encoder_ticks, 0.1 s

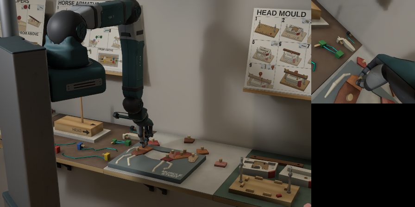R joints -29 81 102 -39 1, 463 245 42, -1 0 -100, 88 48 -1, 1, tips 15 34 124, 16 58 126, 6 44 69. Torso joints 968. Camera -473 -1338 820, 50 81 -31, 84 -54 -2
1714,2971,3206,1601,2054,1,15,34,124,16,58,126,6,44,69,968

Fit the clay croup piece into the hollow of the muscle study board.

1713,2972,3205,1601,2055,0,15,37,123,17,54,125,6,44,70,968
